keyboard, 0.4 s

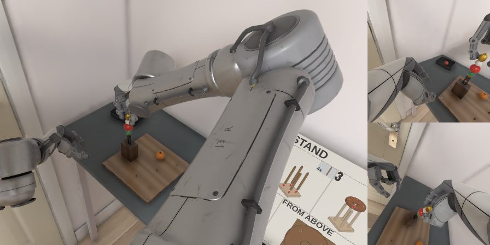R -103 555 622, 1 100 -1, -61 1 79, 22, tips 15 31 134, 26 70 136, 7 70 135, -11 44 71. L -228 648 573, 61 74 27, 41 0 -91, 15, tips 15 -29 134, 16 -73 136, 7 -47 80, -11 -43 71. Base. Camera 737, 7 67 74, 99 -10 0

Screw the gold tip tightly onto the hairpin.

R> a1 r1 w1 q19 L> a1
